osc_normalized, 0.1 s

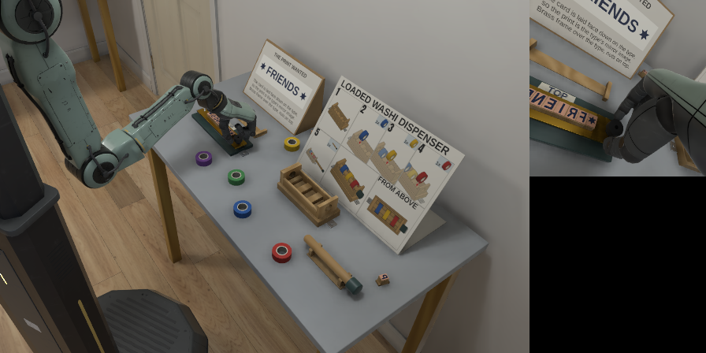R 548 -168 47, -1 0 -100, 78 -63 -1, 19, tips 19 30 149, 20 83 150, 8 52 89, -13 48 80. Base. Camera -468 -767 996, 65 32 -69, 45 -89 1

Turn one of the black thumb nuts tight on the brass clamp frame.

[0.001, 0.001, 0.002, 0.003, -0.003, 0.178, 0.68, 0.000, 0.000, 0.000, 0.000, 0.000, 0.000, 0.000, 0.000, 0.000, 0.000, 0.000, 0.000, 0.000, 0.000, 0.000]
